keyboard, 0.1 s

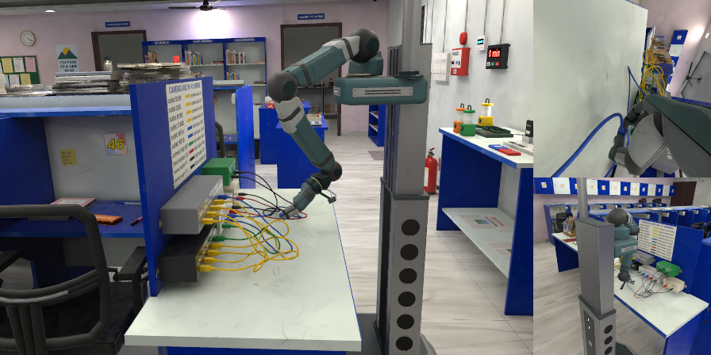R 42 502 1440, -74 63 22, -29 0 -96, 3, tips 18 33 107, 19 58 108, 7 43 66. Base. Camera 546, -1 24 97, 100 3 0

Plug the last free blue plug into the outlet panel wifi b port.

> x3 thumb 0 -2 1 index -1 2 1 middle 0 1 0
